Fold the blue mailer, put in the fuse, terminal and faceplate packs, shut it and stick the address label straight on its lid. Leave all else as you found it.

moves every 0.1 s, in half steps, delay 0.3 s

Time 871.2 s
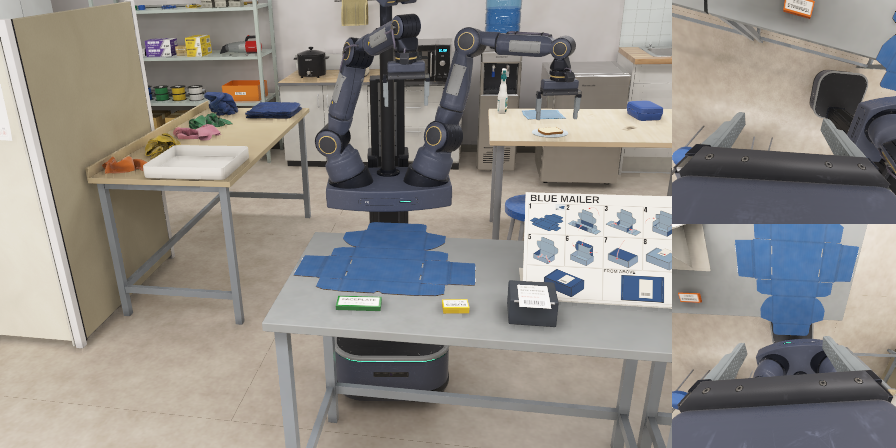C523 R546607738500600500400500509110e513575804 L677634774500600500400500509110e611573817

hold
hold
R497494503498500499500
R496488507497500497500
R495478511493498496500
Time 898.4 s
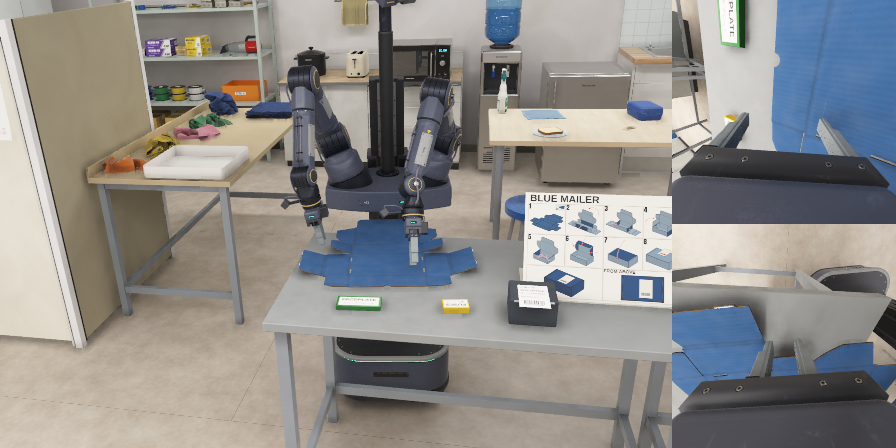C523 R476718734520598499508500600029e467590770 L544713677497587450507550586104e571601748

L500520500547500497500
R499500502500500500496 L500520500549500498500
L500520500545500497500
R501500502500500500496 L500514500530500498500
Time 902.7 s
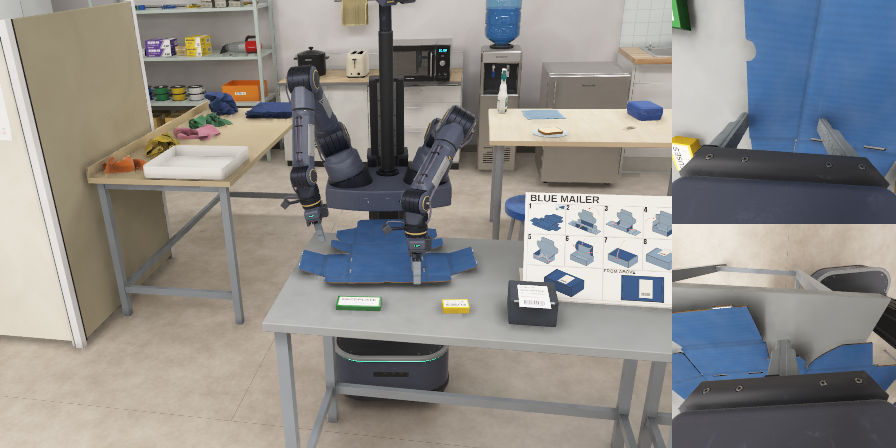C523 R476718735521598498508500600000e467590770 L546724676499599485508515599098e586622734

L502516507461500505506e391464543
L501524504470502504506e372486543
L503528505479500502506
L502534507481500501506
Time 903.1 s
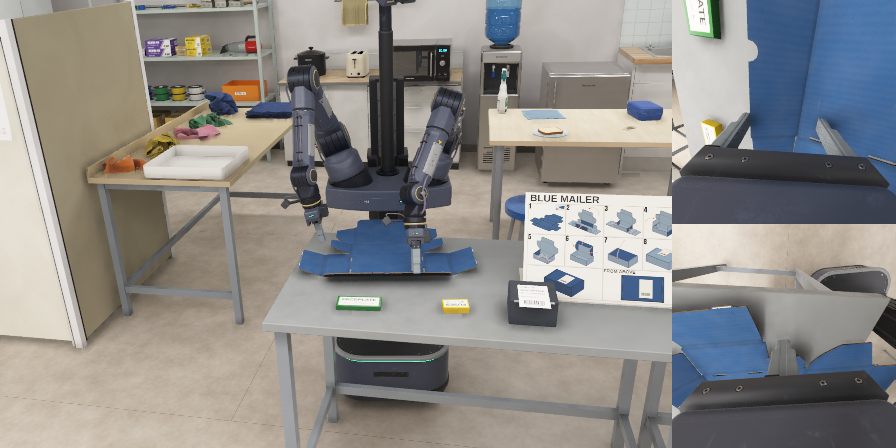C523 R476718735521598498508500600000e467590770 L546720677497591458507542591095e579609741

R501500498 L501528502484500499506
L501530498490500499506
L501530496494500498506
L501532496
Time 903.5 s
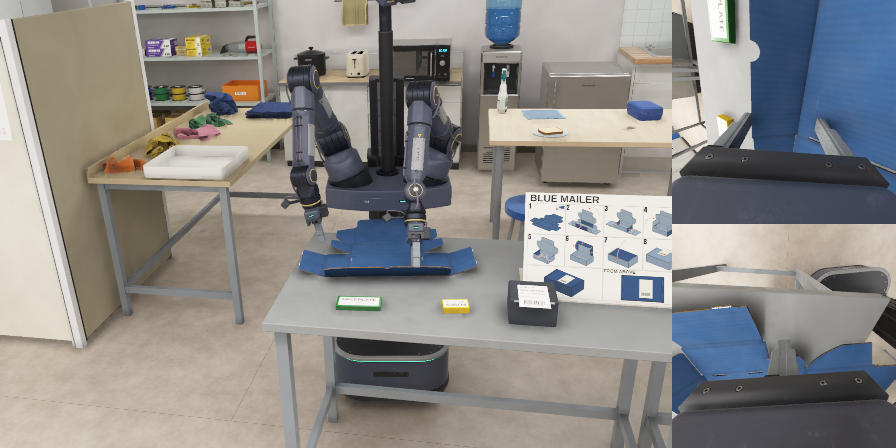C523 R476718735521598498508500600000e467590770 L546718679495584446506554584091e560604750

hold
L501532496499500498506
hold
hold
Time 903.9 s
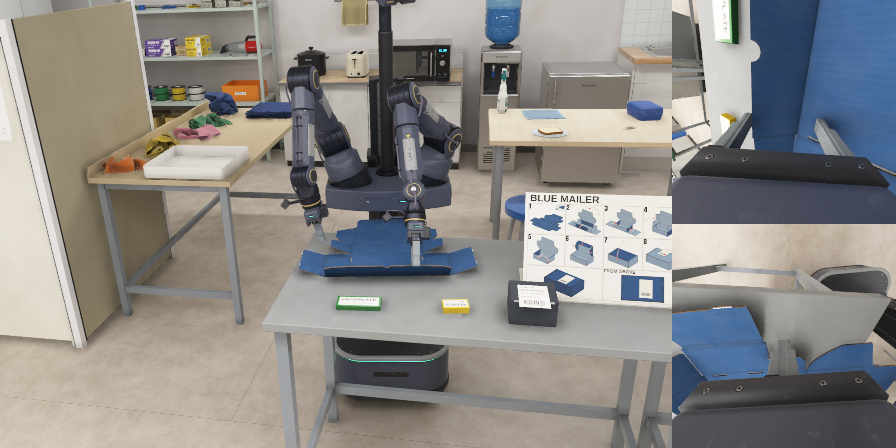C523 R476718735521598498508500600000e467590770 L546718679495583444506556582091e547606756

hold
hold
hold
hold
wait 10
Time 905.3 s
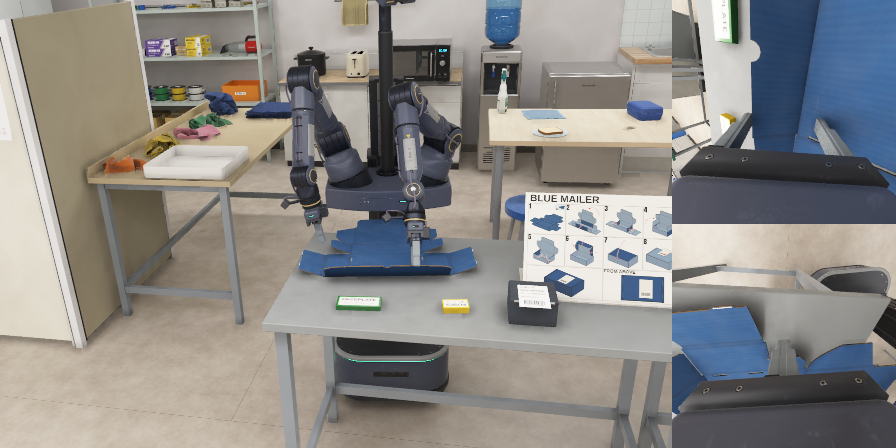C523 R476718735521598498508500600000e467590770 L546718679495583444506556582090e548605756

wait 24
R506504495
R510506495 L501530496
R510508495
R505508497
R502512499
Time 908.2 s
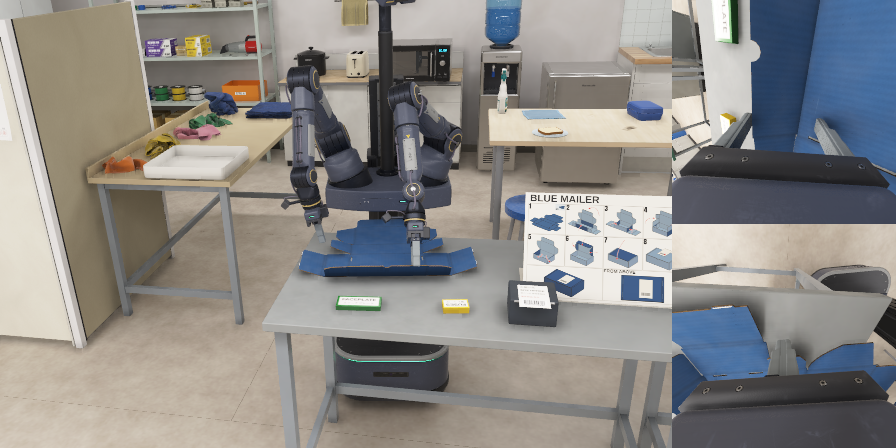C523 R476718734521598498508500600000e467590769 L546718679495583444506556582090e548606756

R502516499
R501520498
R500520500
R502514501
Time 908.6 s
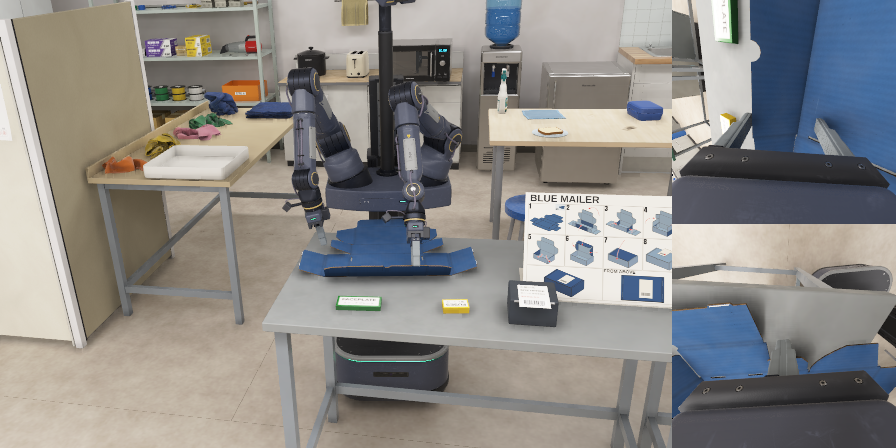C523 R477720734521598498508500600000e467592768 L546718679495583444506556582090e548605756

R504506499
R509500498
R517494499
R528476498
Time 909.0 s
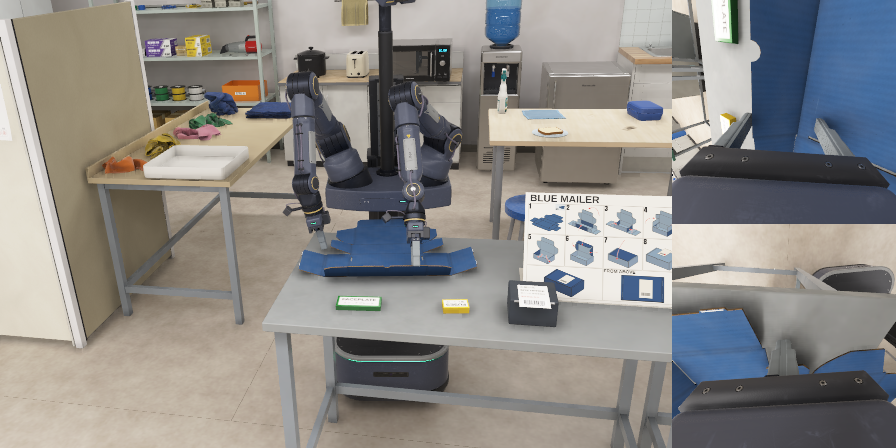C523 R477724734521598498508500600000e467594765 L546718679495583444506556582090e548605756

R537458496
R545452495
R554458495
R561468493
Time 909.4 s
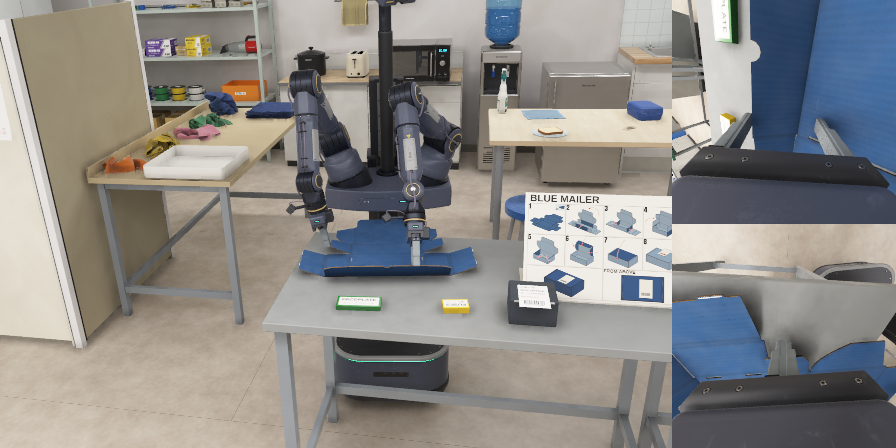C523 R480722734521598498508500600000e469593766 L546718679495583444506556582090e548605756

R564478494
R566494495
R564508494
R562524494
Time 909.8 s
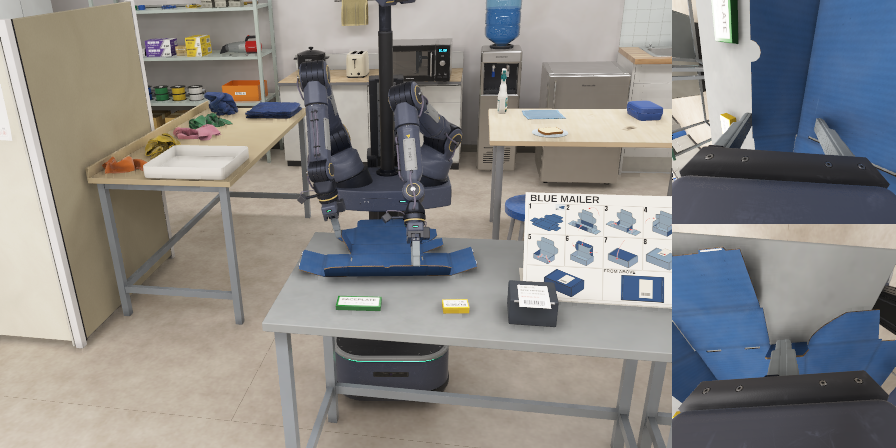C523 R491712732521598498508500600000e477587771 L546718679495583444506556582090e548605756

R556536494
R543550496
R532552497
R517536499
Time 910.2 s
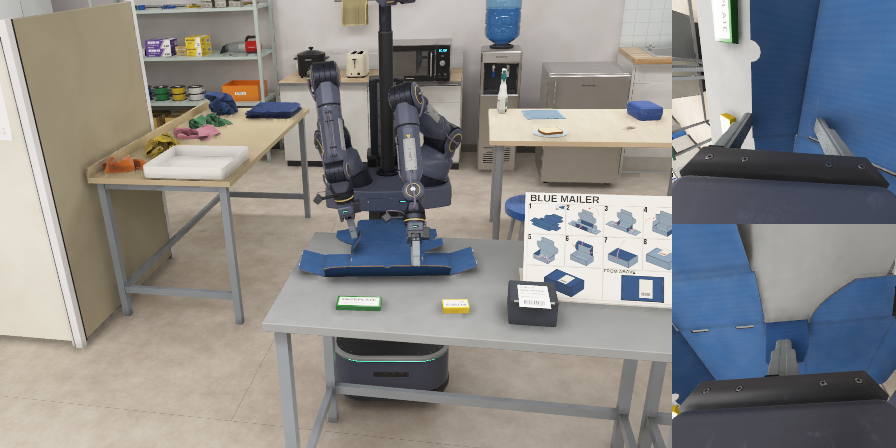C523 R504715732520598498508500600000e485588769 L546718679495583444506556582090e548605756

R508510494500500500540
R508472467500500500540
R513452435501500498540
R503476411499500498540
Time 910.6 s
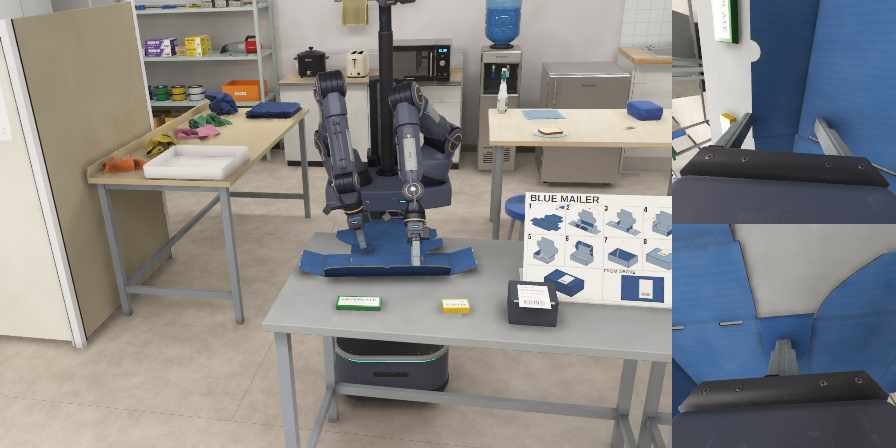C523 R510723731521598499508500600000e489594761 L546718679495583444506556582090e548605756

R489520411499500498540
R487538438501500498537
R495532474
R501522498
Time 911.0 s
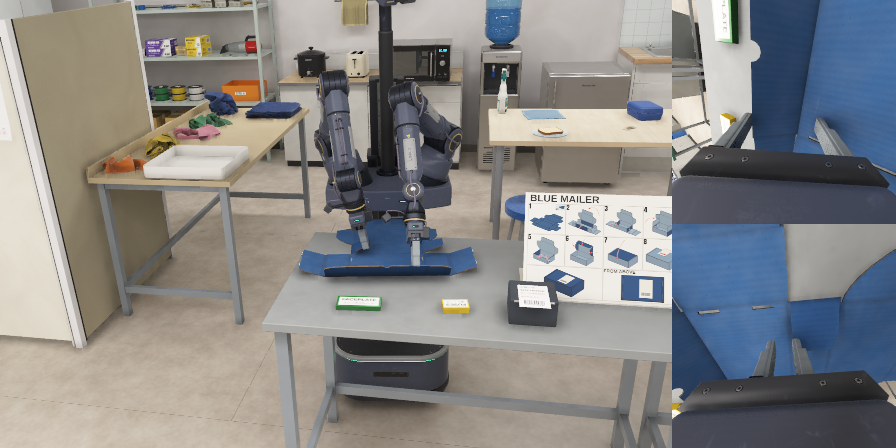C523 R511718718522598498508500600030e491594762 L546718679495583444506556582090e548606756

R499518502
R500516500
R502516501 L501526496498500499510
R502518501 L500510494498500499503
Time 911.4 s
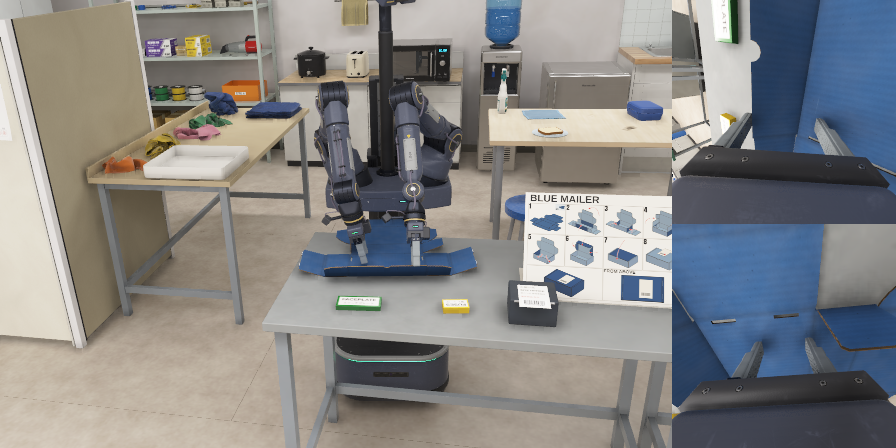C523 R509724712522597499508499600060e491601755 L546718679495583444506556582090e548605756

L498498491500500500509
L497504495504500499500
L496496499509502498500e628490448
L497474489e646494452
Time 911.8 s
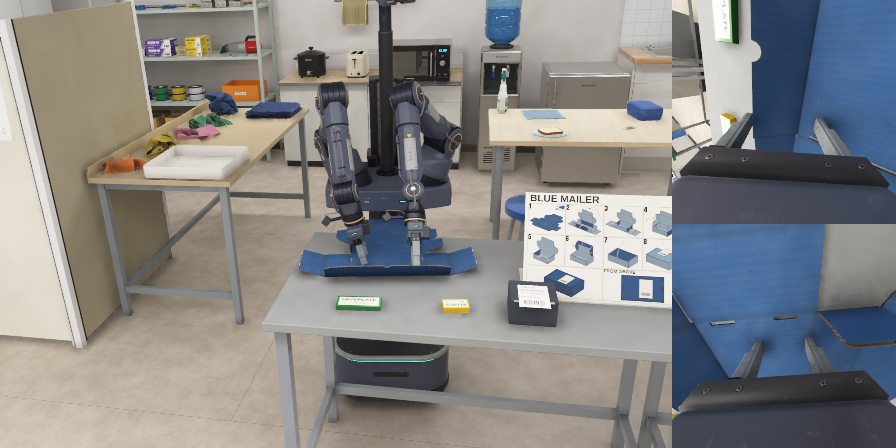C523 R509725712522597498508500600060e490602755 L546718679495583444507556583089e549605755

L500464487506500500500
L500466487508500500460
L497484476515500500460
L496496443521500498460
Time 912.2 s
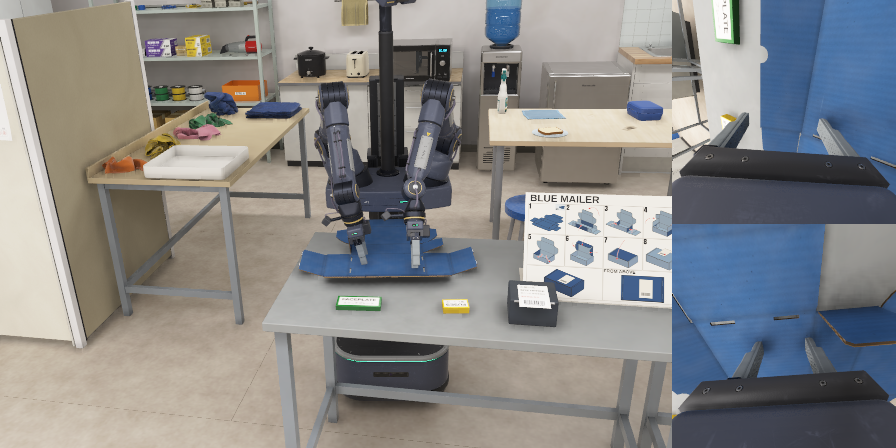C523 R509725712522598498508500600060e491602755 L546715677496585448508552585099e572603747

L495508427530500498500
L495518432536500498460
L495522448536500498460
L495522467525500499460
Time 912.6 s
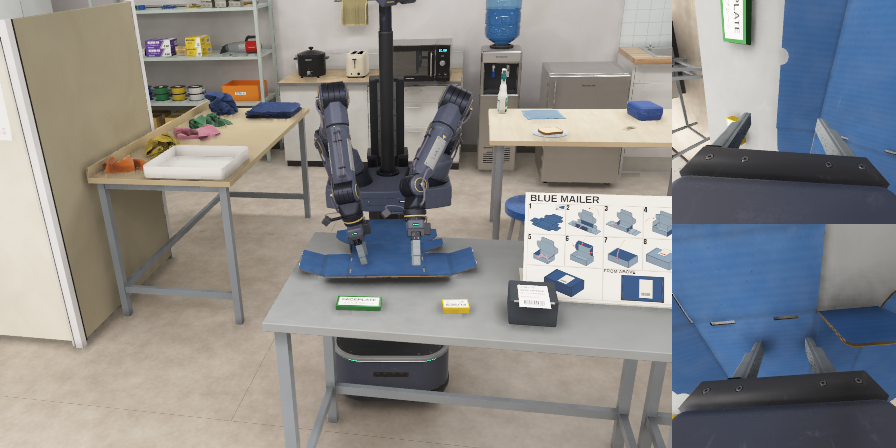C523 R509725712522598498508500600060e491602755 L545712669497591459508541591086e585608741

L498518485511500499460
L501510496500500500460
L500504500498500499460
L502500501498500499468
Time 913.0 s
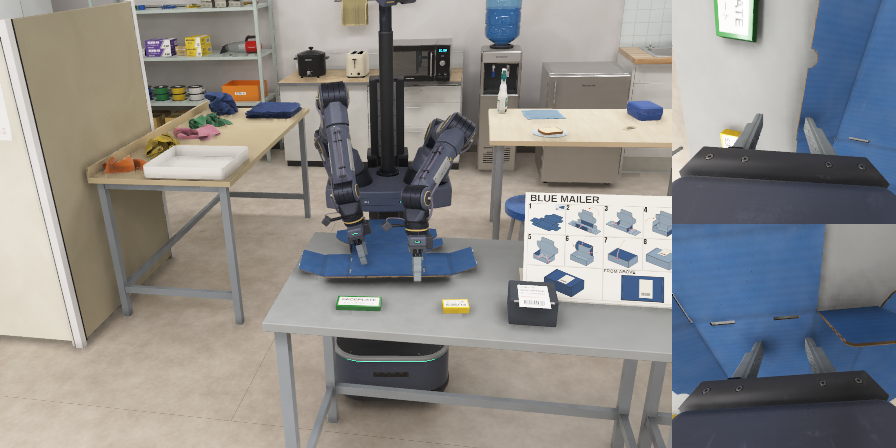C523 R509725712522598498508500600060e491601755 L544717659498598480508520598054e585628732

hold
hold
hold
L498514499
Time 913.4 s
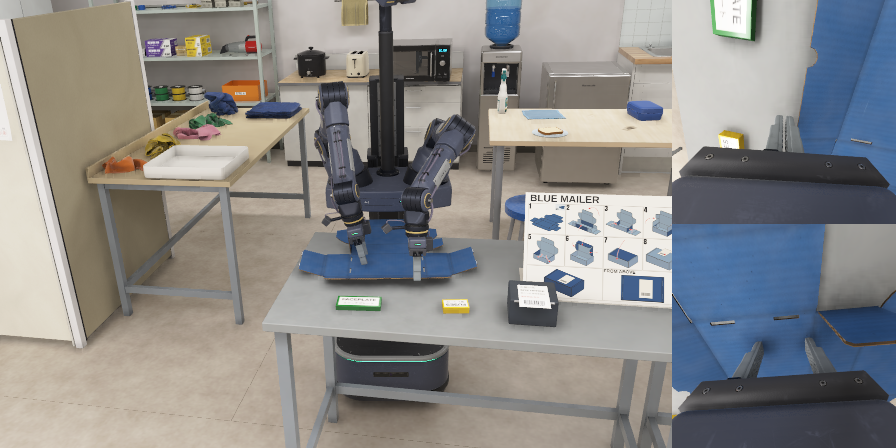C523 R509725712522598498508500600060e491602755 L544717659498598479508521597000e585629731

L499526498
L500530500
L501522502
L501514511
L502504515
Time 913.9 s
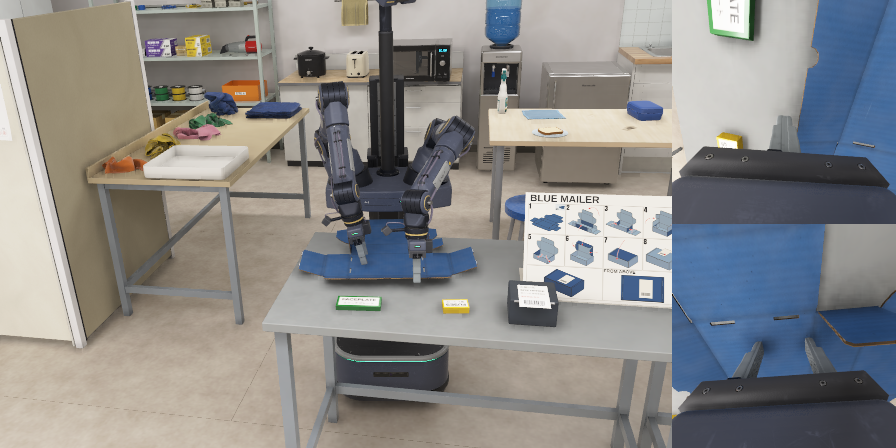C523 R509725712522598498508500600060e491602755 L544720659498598479508521597000e584631731

L502482521500502500500
L502464530
L503452538
L504458543
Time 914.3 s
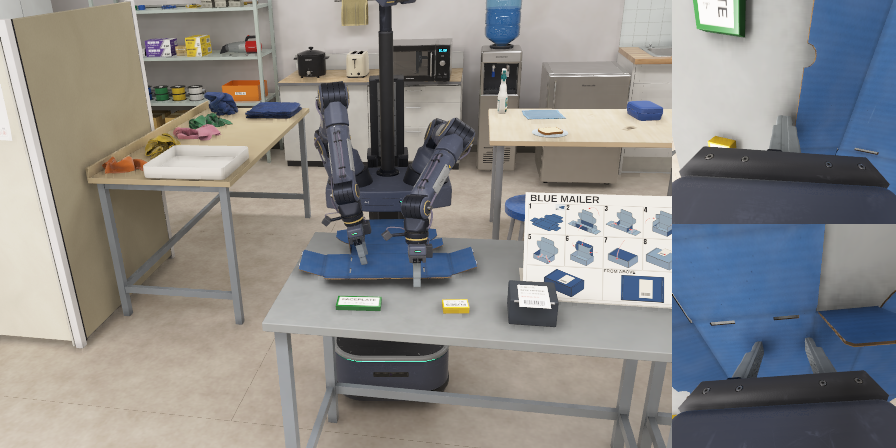C523 R509725712522598498508500600060e491601755 L544723660498598479508521597000e585631731

L504464549506500500500
L505472552511500499500
L504480556515500498500
L506486558518502497500
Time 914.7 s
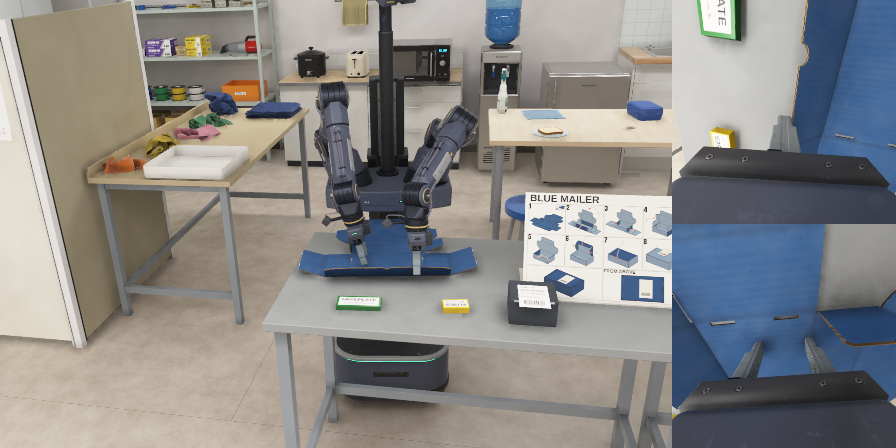C523 R509725712522598498508500600060e491601755 L545715667498598479509522597000e588621734

L506496558521502498500
L506504558523500499500
L506516556517500499500
L505522552511500499500
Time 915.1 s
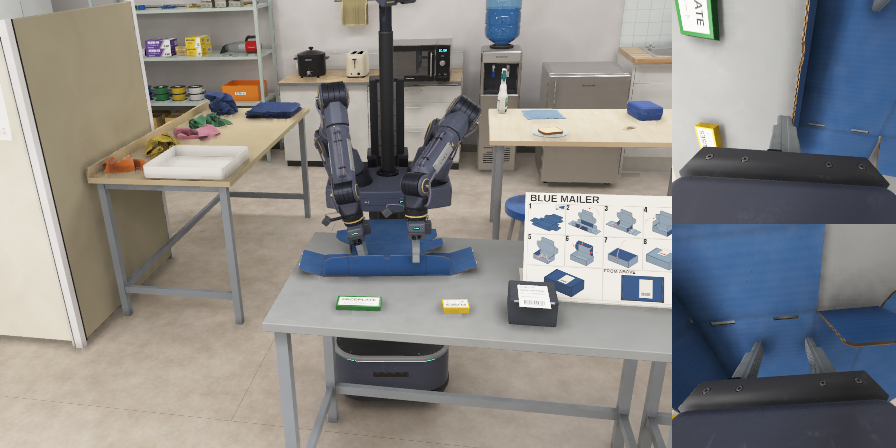C523 R509725712522598498508500600060e491601755 L546711677499599487509513599000e591615737

L502518534
L503508511
L507498475
L515494448502500501500
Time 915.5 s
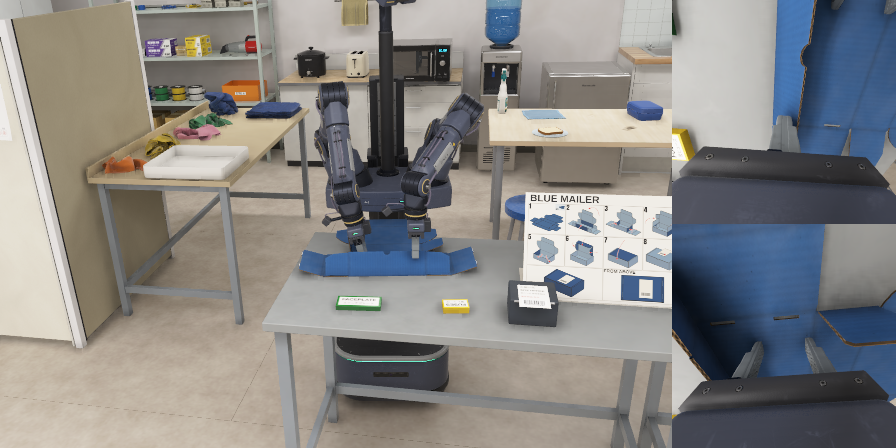C523 R509725712522598498508500600060e491601755 L547713687500600498509502600000e593614738

L530500436502500509500
L540508443502500515500
L554510451501500519500
L556508465501500519500
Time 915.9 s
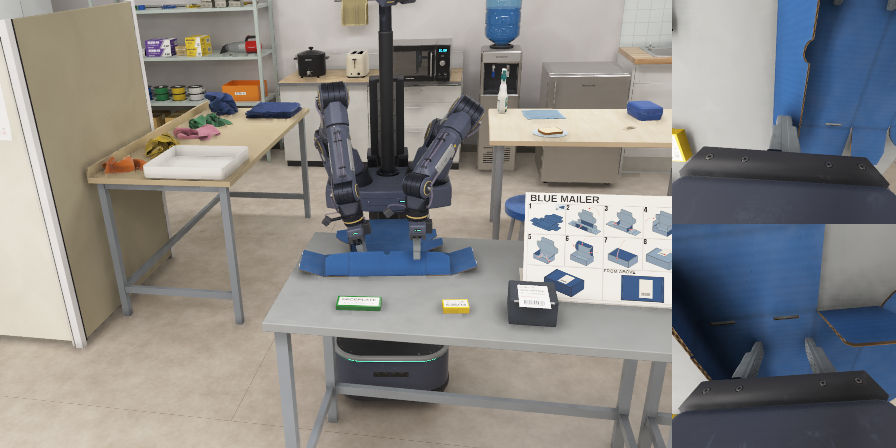C523 R509725712522598498508500600060e491602755 L548713685500600500509500600000e593616736

L566508488500500515500
L559502518499500510500e568494518
L543496546500500506500
L516488559501500504500
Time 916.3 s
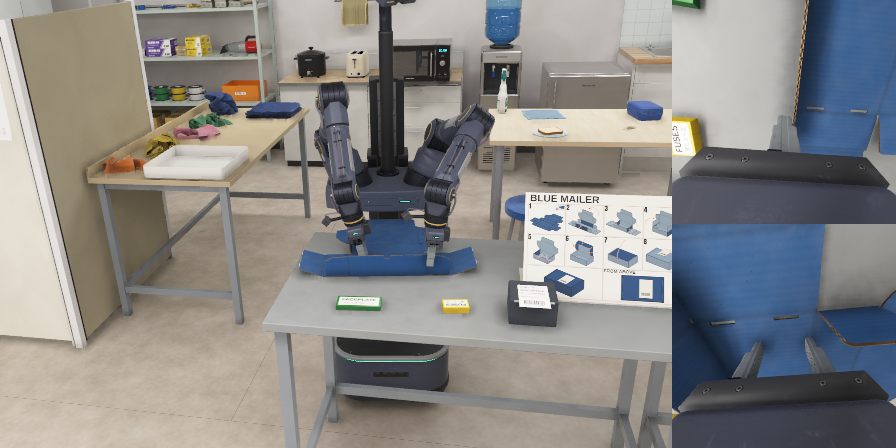C523 R509725712522598498508500600060e491602755 L558715675488599502509499600000e602623734

L480482559501500504500
L456482550
L437488536
L430494517501500498500
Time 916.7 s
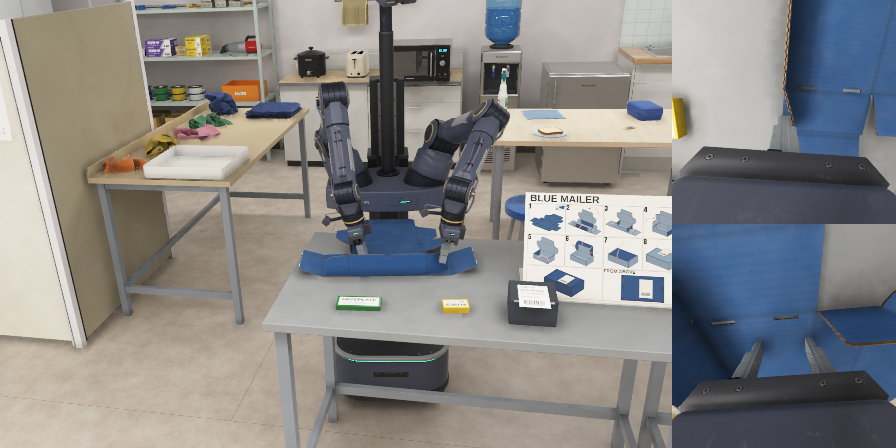C523 R509725712522598498508500600060e491602755 L566715680482598502509500600000e613619739

L431504500500500492500
L432512484498500487500
L438520471498500485500
L451518469498500487500
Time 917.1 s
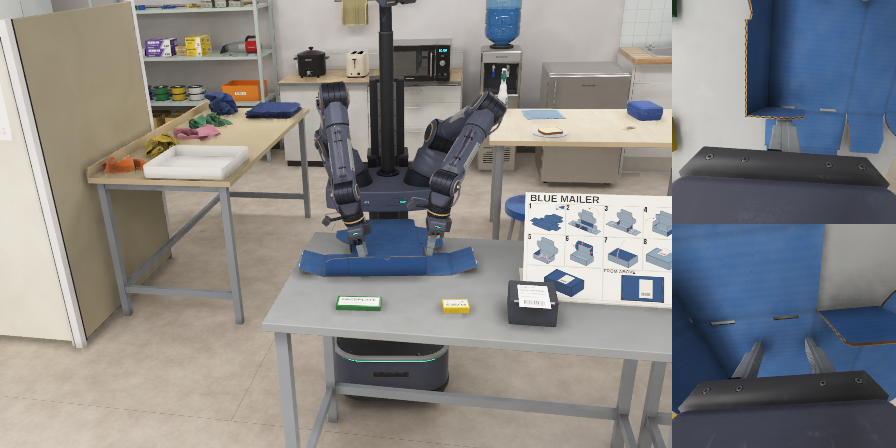C523 R509725712522598498508500600060e491602755 L555712689482598502509500600000e609615740

L481490507499500496500
L511460553500500508500
L540456583500500515500
L554470591502500515500
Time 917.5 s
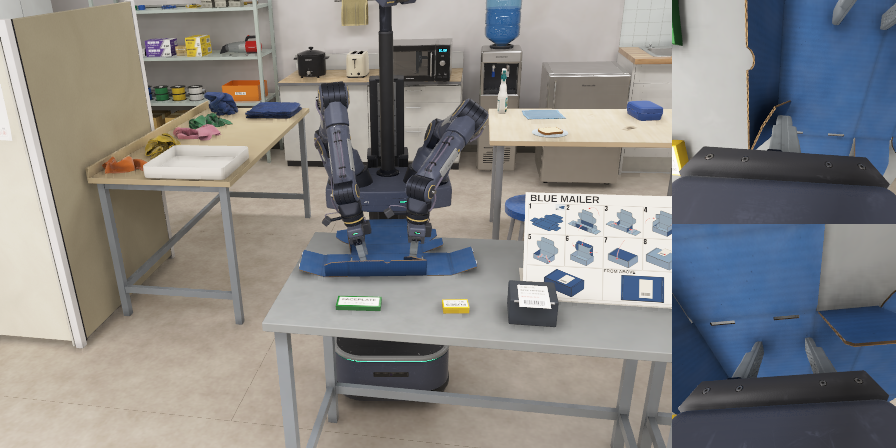C523 R509725712522598498508500600060e491602755 L543715684491600501509500600000e594619735

L563488590502500513500
L569498583501500511500
L582508576
L588512568
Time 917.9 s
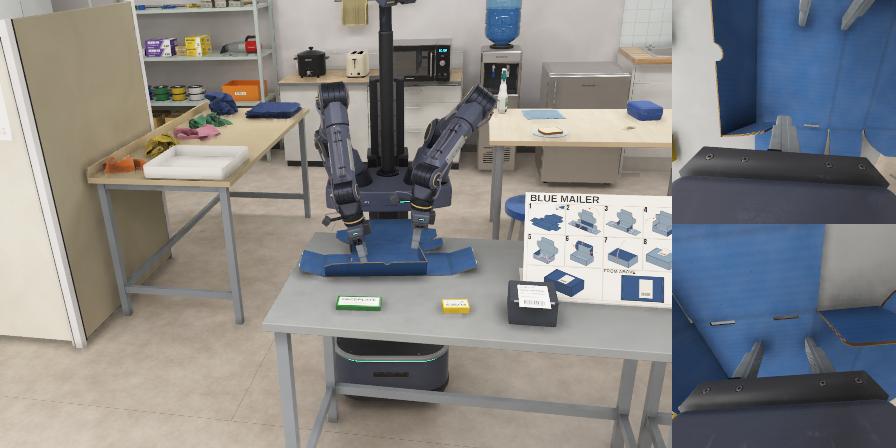C523 R509725712522598498508500600060e491602755 L549709698484599501509501600000e605608743

L592514563
L589520558
L574546547
L550568534
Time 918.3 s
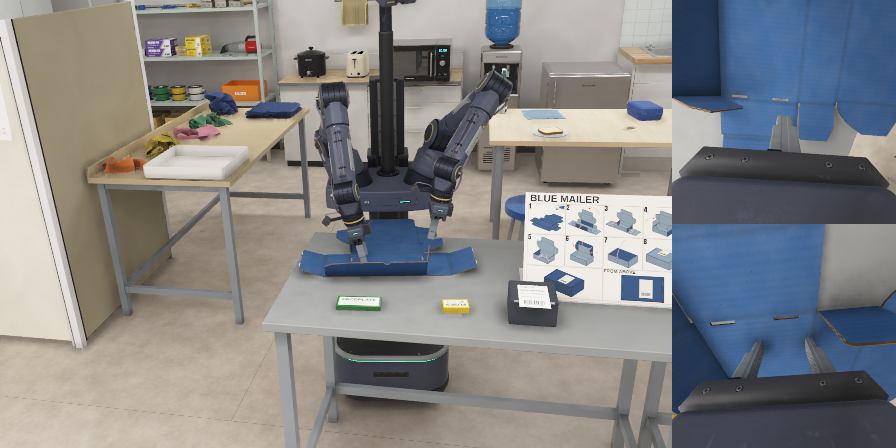C523 R509725712522598498508500600060e491602755 L565710714479598501509501600000e619601754

L525562520e517534478
L508538507e508526479
L499518502e502514488
L496506501e495504494
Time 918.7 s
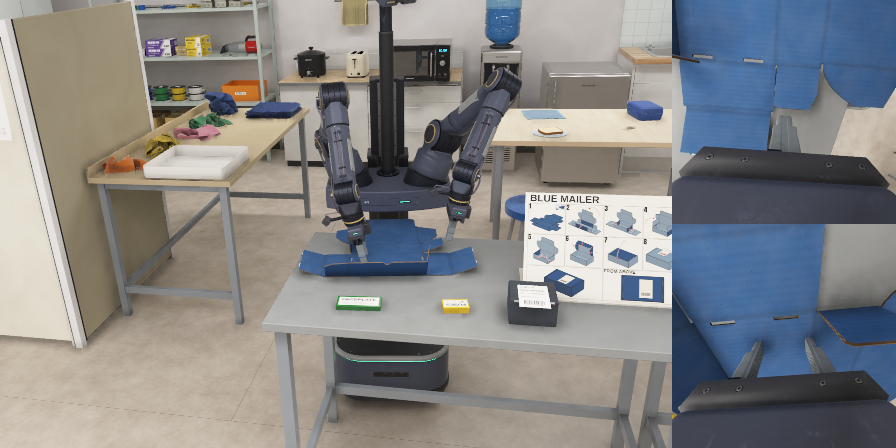C523 R509725712522598498508500600060e491602755 L580718724479598501509501600000e627601759

L491500502e493500496
L485494502e488496497
L472476502
L463458504
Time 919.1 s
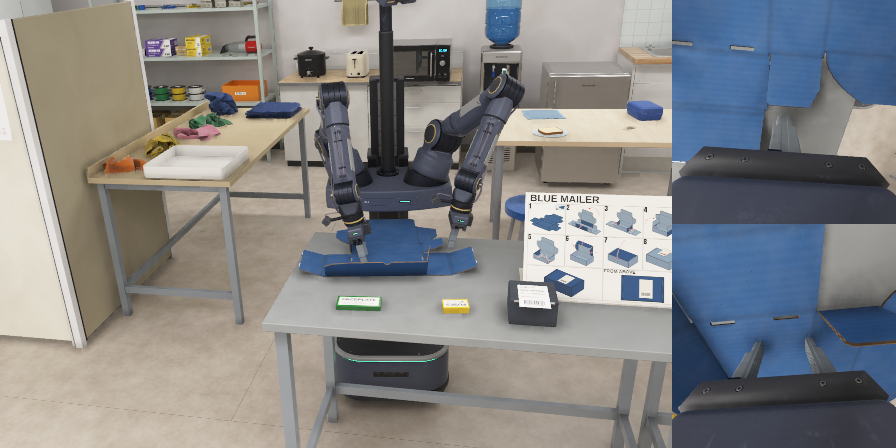C523 R509725712522598498508500600060e491602755 L581724724479598501509501600000e628605756

L455450505
L448456505
L439466507
L436478506
